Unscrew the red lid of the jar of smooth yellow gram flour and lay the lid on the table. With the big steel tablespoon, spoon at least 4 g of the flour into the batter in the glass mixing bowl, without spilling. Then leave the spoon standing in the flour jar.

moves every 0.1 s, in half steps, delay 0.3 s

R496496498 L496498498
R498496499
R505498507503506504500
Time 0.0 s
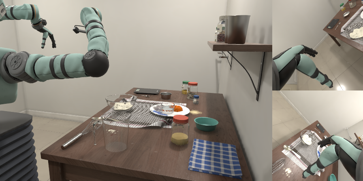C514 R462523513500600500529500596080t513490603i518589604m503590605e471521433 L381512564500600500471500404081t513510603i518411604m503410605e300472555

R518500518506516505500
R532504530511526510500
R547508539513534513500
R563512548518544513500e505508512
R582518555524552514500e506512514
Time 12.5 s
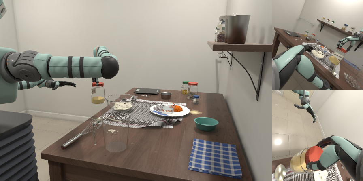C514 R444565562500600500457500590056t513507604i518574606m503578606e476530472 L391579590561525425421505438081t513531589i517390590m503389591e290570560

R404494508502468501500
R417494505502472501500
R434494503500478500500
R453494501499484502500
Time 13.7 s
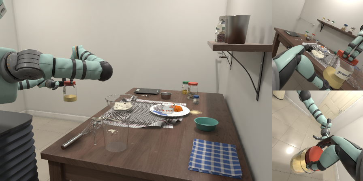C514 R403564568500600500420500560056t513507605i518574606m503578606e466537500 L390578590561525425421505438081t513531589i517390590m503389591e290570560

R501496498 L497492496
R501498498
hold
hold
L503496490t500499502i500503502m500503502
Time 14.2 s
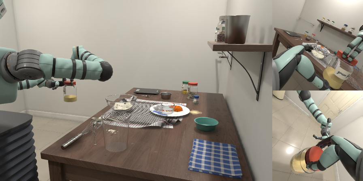C514 R404564568500600500420500560056t513507605i518574606m503578606e467537500 L390578590561525425421505438081t513531589i517390590m503389591e290570560

L510496480t500493506i500509506m500508506
L519498467t500489509i500511509m500512509
L530498454t500491507i500504503m500502501
L535498448t500503498m500501501
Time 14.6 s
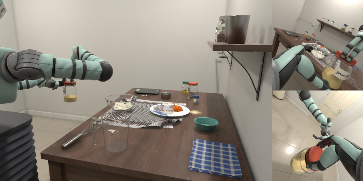C514 R404565568500600500420500560056t513507605i518574606m503578606e467538499 L391578588561525425421504438081t513530590i517391591m503390592e290570560

L538498447t500503498i500503502m500503502
L534498450t500502498
L529498456t500498501
L524498465t500497502
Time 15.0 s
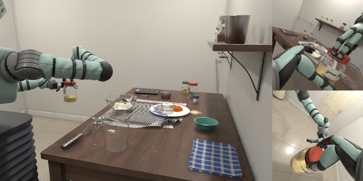C514 R404564568500600500420500560056t513507605i518574606m503578606e467538499 L397578580561525425421504438081t513522597i517398596m503396596e291572558

L518498473t500497502
L512498481t500497502
L506498487t500492504i500507503m500504501
L502496492t500501500i501500500m501500500
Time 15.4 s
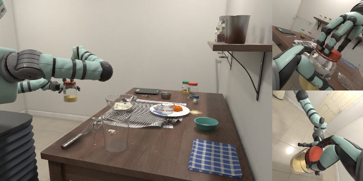C514 R404565568500600500420500560056t513507605i518574606m503578606e467538499 L405579570561525425421504438081t513523596i517401599m503401600e293574557

Lt500500501m500499500
Lt502502499i500496498
Lt500500499
Lt500498501i500504502m500503502
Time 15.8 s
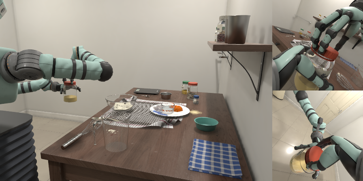C514 R404565568500600500420500560056t514507605i518574606m503578606e467538499 L406579568561525425421504438081t513518599i517405601m503403600e295574556

Lt499496502i500507504m500506503
Lm500506503
Li500501501m500506503
Lt500503499i500499499m500505503
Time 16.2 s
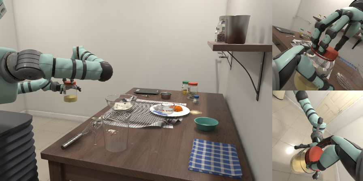C514 R404565568500600500420500560056t514507605i518574606m503578606e467538499 L406579568561525425421504438081t513519598i518403600m503402601e295574556

Lm500505502
Lt500503498i500499499m500505501
Lm500505500
Lm500505500
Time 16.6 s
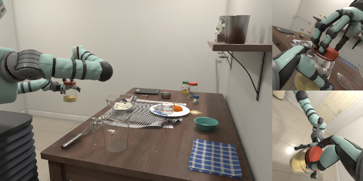C514 R404564568500600500420500560056t514507605i518574606m503578606e467538499 L406579568561525425421504438081t513518600i518406601m504409605e295574556

Lm500505500
Lm500505500
Rt502543487i498471494m502482497 Lm500505500
Lm500505500
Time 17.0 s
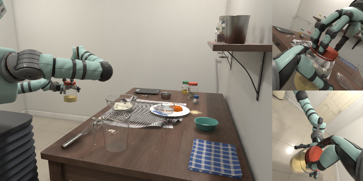C514 R404565568500600500420500560056t514507605i518574606m503578606e467538499 L406579568561525425421504438081t513520598i518405601m504414605e295574556

Lt500501500m500505500
Lt500494503i500504502m500502500
Lt501478507i500515505m500508500
Lt502463507i499525505m500513499
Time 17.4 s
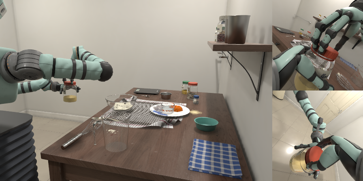C514 R404565568500600500420500560056t513507605i518574606m504578605e467538499 L406579568561525425421504438081t513520598i518405601m504420605e295574556

Lt502462504i499526503m500517498
Lt502465502i499524503m500525495
Lt501456500i500531501m500531493
hold
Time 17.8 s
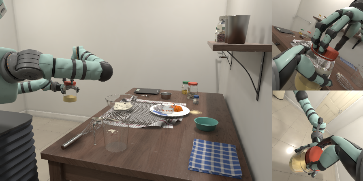C514 R404564568500600500420500560056t513507604i518573605m504578605e467538499 L406579568561525425421504438076t513507603i517415604m503422605e295574556

Lt501455499m501529493
hold
R498496499501498498500 Li500527500m501527493
R498496499500484500500
R499496497502470501500
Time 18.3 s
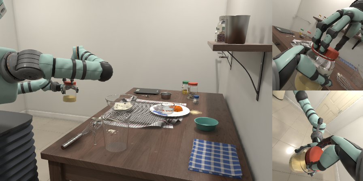C514 R404564568499600500420499560056t513507605i518573605m504578605e467538499 L406579568561525424421505438074t512509603i517420605m503425606e295575556

R501496498502458501500
R501496498502446501500
R502494496502430501500t495544486i501472495m502485498 L496496498500502500500
R502496496503416499500
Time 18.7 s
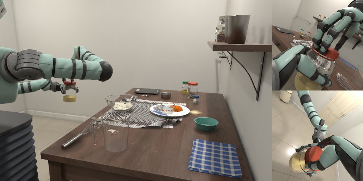C514 R404564568499600501414499551056t517507605i517573605m504577605e466538500 L406579568561525425422505438073t512508603i517421605m503425606e294575556

R503496499504408500500t488543486
R504494500504406502500 Lt500454500
R502494501504408502500
R501494503504410500500
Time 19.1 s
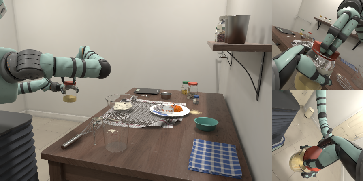C514 R405564568497600501401497511054t524508604i514573605m503575605e463535507 L407579568562525426423505437073t513508603i517420605m503425606e294575556

R500494504504410500500
R497494505504410500500 Lt505454500i499525500
R496494504504410500500
R496494504504410500500
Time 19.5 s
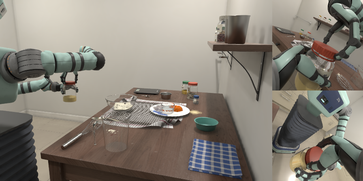C514 R407564568493600501422495438055t513507605i517573605m505577605e454525518 L406579568561524425422505438074t510509603i518421605m504424606e294575556

R494494504504410500500
R495494502506410501500 Lt507455501m500528494
R493494501506410501500
R493494501504410500500
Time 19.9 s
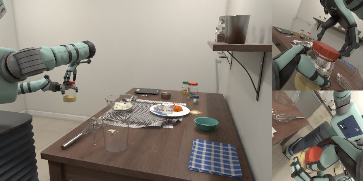C514 R407564570491600499471496404055t513507605i518573605m506577605e440512528 L406579568561524425422506438073t509509603i518421605m504424606e294575556

R491494500504410500500
R491494500504408500500 Lt507454501
R489494499504408502500
R490496497504410502500e507482490
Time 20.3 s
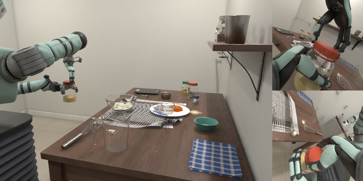C514 R407564571491600496545500411055t513507605i518573605m506577605e430502531 L406579568561524425422506438074t510510603i518422605m504425607e294575556

R491496496504410502500e520482483 Lt508454501i498523500
R491496496504410502500
R492494494504410502500t502543487i499472495m498483497
R492494494504410502500
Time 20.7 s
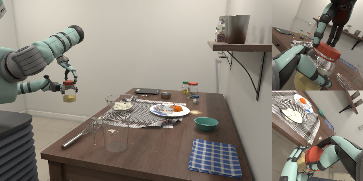C514 R405564572493600493588503453055t512507604i518573605m506578605e429495529 L406579568561525425422506438074t511510603i519422605m504425607e294575556

R492496494504410502500
R493496492504410502500
R496496491505410503500
R496496491505412503500t505542487m499482497
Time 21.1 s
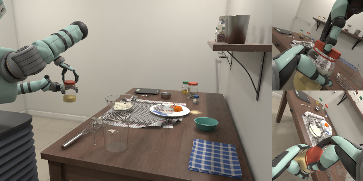C514 R404564572496600492596506528055t510508604i518573605m505578606e435490524 L406579567561525425422506438074t513509603i518421605m504425607e295575556

R496496491505412503500 Lt503456501i499525501
R498496490503410504500
R498496490503410504500
R498496490504410504500 Lt500456501i500527500m501526494
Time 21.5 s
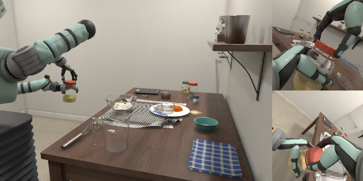C514 R403564571500600493557506582055t510508604i518573605m505578606e447490515 L406579568561525425421505438074t516509603i517421605m503425607e295575556

R500498491504410504500
R502498492504416504500
R500494496504448504500t505543487m499483497 Lt499456501
R498492499
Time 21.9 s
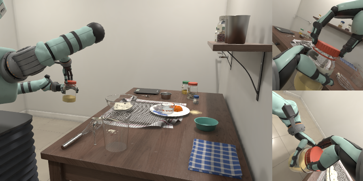C514 R403563569502600495500505600055t511507604i518573605m504578605e459494503 L406579568561525424421504438074t517509603i517419605m503426607e295575556

R497488501
R496486500 Lt498457501
R496488498
R499492497
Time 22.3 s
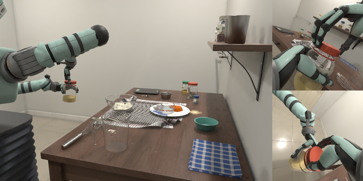C514 R403563568501600498453502588055t513507605i518573605m504577605e463497498 L406579568561525424421504438074t515509603i516420605m503426607e295574556

R499494497
hold
hold
hold
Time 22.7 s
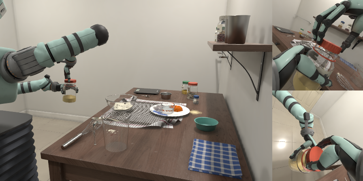C514 R403561569501600498453502588055t514507605i517573605m504577605e463496497 L406579568561525424421504438073t512509603i517420605m503426607e295575556

R496492498
R498486499t501543486
R503476495500504500500
R509468491500512500500
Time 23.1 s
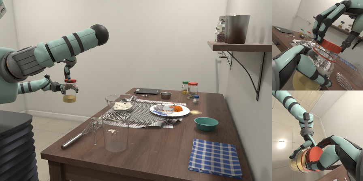C514 R403561569501600498453502588055t514507605i517573605m504577605e463496497 L406579568561525424421505438073t511509603i517420605m503426607e295575556

R522466484500526500500
R535468475500540500500
R548478466500556500500
R559488458500570500500
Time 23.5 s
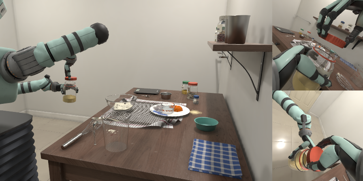C514 R405557568501600498457502590055t512507604i517573605m504577605e463495495 L406579568561525424421505438073t511509603i517420605m503426607e295575556

R566498453501576498500 L497494501
R569504452499580497500 L496492504
R569506452499582497500 L492490512500498500500
R570510450499582497500t505543487 L487488518500496500500
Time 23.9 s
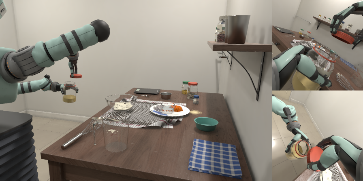C514 R415552561499600498497502600055t512508604i517573605m504578605e466492485 L406579568561525424421505438073t511509603i517420605m503426607e295575556

R570512450498582499500 L483482525500496500500
R570514450499582497500 L482478531500496500500
R570518450499582497500e499500497 L478476538500494500500t504457501
R570522450499584497500 L477474542500494500500
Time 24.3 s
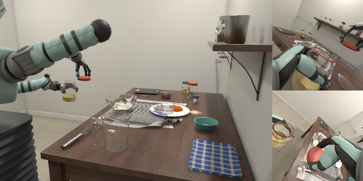C514 R431554550498600500556501583055t512508604i517573605m504578605e468493477 L405578571562525425422504437073t511509603i517420605m503426607e294574557

R570522450497582496500 L476474544500494500500
R570526450496582498500 L476474544500492500500
R570528450498582499500 L476474544502492501500
R571532448499582497500 L476472544502494501500
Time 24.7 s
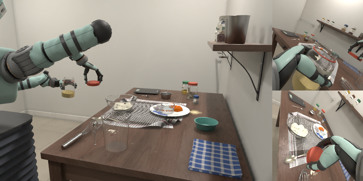C514 R447559539498600501594501533055t513508605i517573605m504577605e469494473 L401573579565525428425504434073t511509603i517420605m503426607e292571559

R571534448499582497500 L477472542500494500500
R572536451498582499500 L475474541500492500500
R572540451496582498500 L476476539501494498500
R570544450496582498500 L479478537501496498500
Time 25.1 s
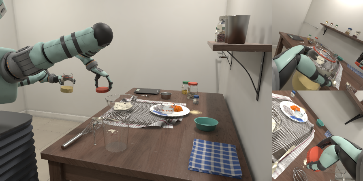C514 R461565530498600501598502479055t513508605i517573605m504577605e471497471 L397569589568525431428504431073t511509603i517420605m503426607e290567562

R570546450499582497500 L483480529500496500500
R568548449501580498500 L487484522500496500500
R565550452501574498500 L489486512500496500500
R559554458500568500500 L492490507
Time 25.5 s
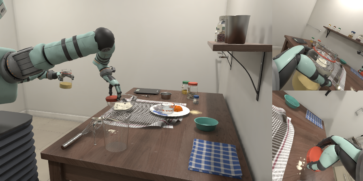C514 R480575518499600500560501420055t513508605i517573605m504577605e473502469 L392564600571525434431505427073t511509603i517420605m503426607e289564564

R547560465500556500500
R535566475500540500500e503534530
R519566485501522503500e504534536
R506564492503510504500
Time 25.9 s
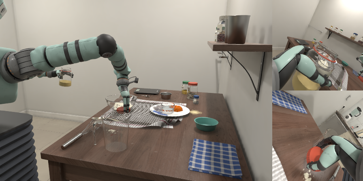C514 R495588507499600500505500400055t513508605i517573605m504577605e474508470 L390562603573525436433504426073t511509603i517420605m503426607e288562565

R501556494504504502500
R500546496
R498532499502500501500
R496522498
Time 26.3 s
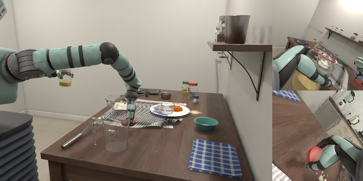C514 R500602504497600500484500401055t513508605i517573605m504577605e475516476 L390562604573525436433504426073t511509603i517420605m503426607e288562565

R496514498
R498508499
R498504499
R496502498
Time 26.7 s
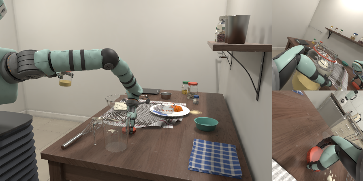C514 R500613503496600501483501402055t513508605i517573605m504577605e475522479 L390562604573525436433504426073t511509603i517420605m503426607e288562565

R498502499
hold
hold
R498504499
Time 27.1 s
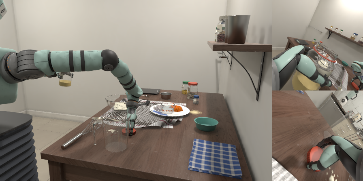C514 R500614503496600501483501402055t513507605i517572605m504577605e475523479 L390562604573525436433504426073t511509603i517420605m503426607e288562565

R498506499
R498510499
R498512499
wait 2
R496506498t502533492i500479497m500488499
